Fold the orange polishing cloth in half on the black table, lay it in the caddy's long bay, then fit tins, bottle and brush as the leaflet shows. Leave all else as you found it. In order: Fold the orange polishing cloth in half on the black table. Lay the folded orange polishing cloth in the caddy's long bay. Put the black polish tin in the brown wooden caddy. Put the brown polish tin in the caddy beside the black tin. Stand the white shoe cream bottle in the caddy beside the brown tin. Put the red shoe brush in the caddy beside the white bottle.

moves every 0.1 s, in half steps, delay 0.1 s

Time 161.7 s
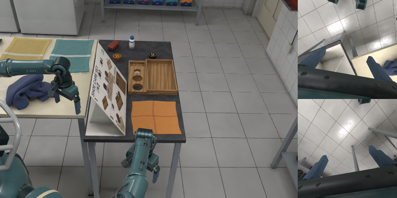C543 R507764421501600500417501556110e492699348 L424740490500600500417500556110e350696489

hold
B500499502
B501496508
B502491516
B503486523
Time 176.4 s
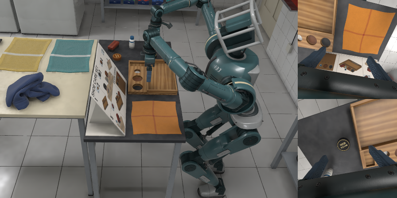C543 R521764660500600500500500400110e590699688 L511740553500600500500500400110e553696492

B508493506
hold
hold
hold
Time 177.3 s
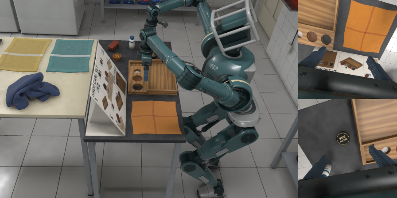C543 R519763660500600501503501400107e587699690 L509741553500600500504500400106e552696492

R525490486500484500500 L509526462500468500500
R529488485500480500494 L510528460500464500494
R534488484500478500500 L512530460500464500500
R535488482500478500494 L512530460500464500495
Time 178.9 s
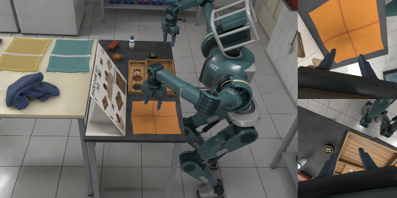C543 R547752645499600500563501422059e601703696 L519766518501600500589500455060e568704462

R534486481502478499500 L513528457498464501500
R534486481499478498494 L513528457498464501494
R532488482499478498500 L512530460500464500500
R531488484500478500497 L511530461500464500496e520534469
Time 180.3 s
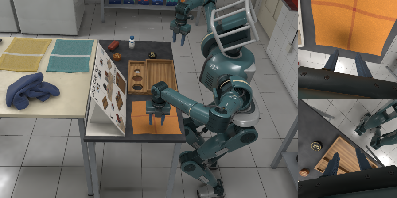C543 R558748639500600500581500441044e605703697 L524777502500600500600500501044e577713450

R491500511490508504500
R488498513486510502500e515526514
R485500516481512503500e519532515
R480500517480514504500e517544520
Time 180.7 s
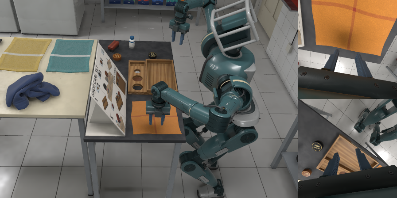C543 R556747641498600491577496437044e608709700 L524777502500600500600500500044e577713450

R477504520476514503500e513556521
R476508518473514503500e510564520
R472510517469512504500e507574520
R468514512467512502500e499578517
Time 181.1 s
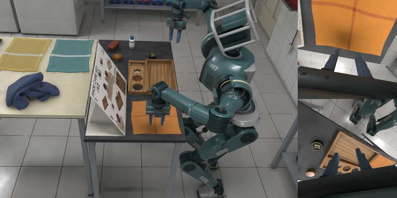C543 R551749645494596472571485431044e610723705 L524777502500600500600500500044e577713450

R463518506466510501500e491584514
R459522499464506502500e478588506
R456526486463502501500e466592501
R452528473465498496500e451590493
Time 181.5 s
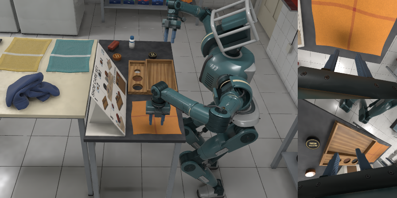C543 R543753645491585449567467434044e605742706 L524777502500600500600500500044e577713450

R448528456468492497500
R446528438470488497500e427578474
R447524422473484497500e414566463
R449520406478478496500e407554454
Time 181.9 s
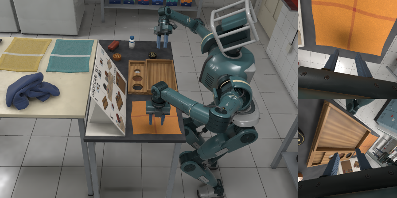C543 R532759634498571429570451448044e589759700 L524777503500600500600500500044e577713450

R454516391485474498500e397538444
R461512377490472498500e392518435
R471508368497470500500e395504430
R482508364504468502500e396486421
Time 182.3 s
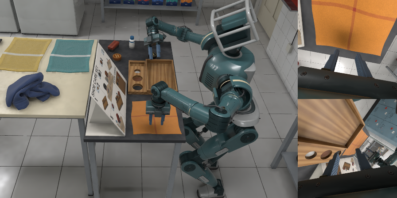C543 R523762609515563424577445469044e566764687 L524777503500600500600500501044e577713450

R494506364510468505500e402470416
R504508368516468510500e412458412
R512512377522470513500e422444411
R516516388526472514500e433438409
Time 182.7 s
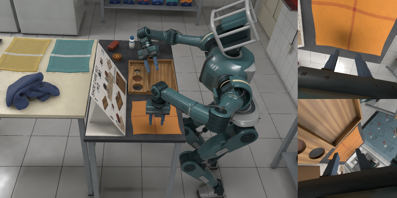C543 R522763580529571436586451484044e546755667 L524777502500600500600500500044e577713450

R516520400527474516500e446430412
R517524416530476519500e459428414
R516528430530480522500e468432416
R511528443531484523500e481432421
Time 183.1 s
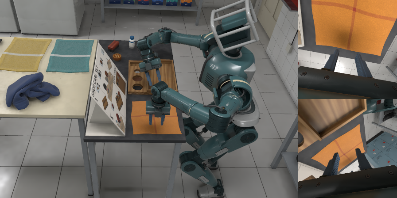C543 R526768560529587459593465492044e537740648 L524777502500600500600500500044e577713450

R504526456531486523500e489434427
R499524466528488523500e496440432
R494520476525490523500e502442442
R493520483524492521500e506452449
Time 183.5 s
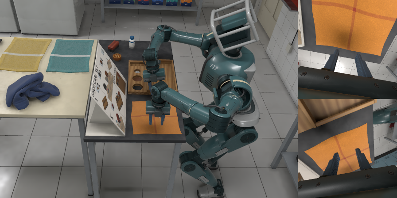C543 R527774551516597482599483496044e535727633 L524777502500600500600500500044e577713450

R491514489520494520500e507460457
R491510492516494515500e508468464
R490506495512496514500e507474472
R495504497508498509500e505484482
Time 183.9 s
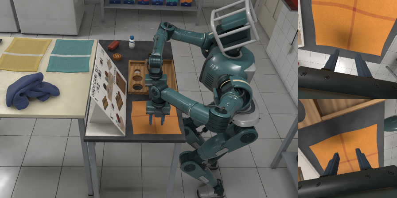C543 R525777549503600497600497500044e537719625 L524777503500600500600500500044e577713450

R496502498504500505500
R497502500501500502500
hold
hold
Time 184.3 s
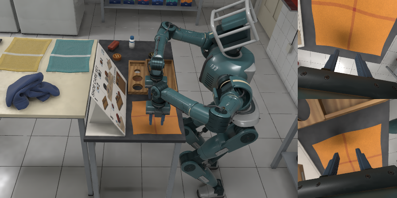C543 R524777549500600500600500500044e537718624 L524777502500600500600500500044e577713450

hold
R499522508500498500500 L504522507
R499544517500496500500 L508544515500498500500e486524499
R496558520502496499500 L509560516500496500500e483530499
R496560517 L509562513500496500500
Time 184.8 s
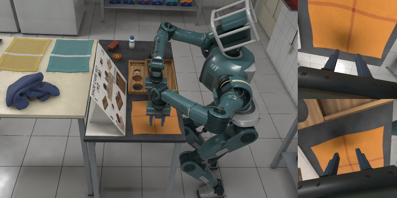C543 R524783551500600500600500502044e536722626 L525783504500600500600500501044e575717450

R498550510 L505550509
R501534504 L501532504
R501516502 L500516500
hold
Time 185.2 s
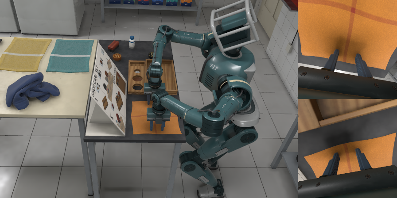C543 R523792553500600500600500503044e535726627 L526792506500600500600500503044e573719451

hold
R500506500
hold
R500506500500500500490 L502506499500500500490
R500506500500500500490 L502506499500500500490
R503506500500498497490 L499506498500500500490
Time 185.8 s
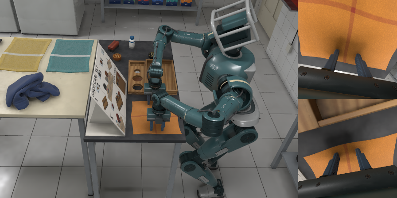C543 R523792553499600500600501503036e535726627 L526792506500600500600500503036e573719450

R503506500500500497490 L496506498500500500490
R502508499500500497490 L497506497500500500490
R503508500500500497490 L499508498500500500490
R503508500500500497490 L499506498500500500490
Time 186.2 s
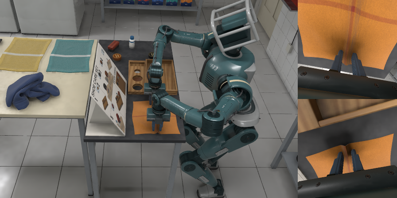C543 R523792553499600500600501503017e535726627 L526792506500600500600500503020e573719451

R503508500500500497492 L499506498500500500492
R503508500500500497494 L499508498500500500493
R503506500
L500506497500500500495
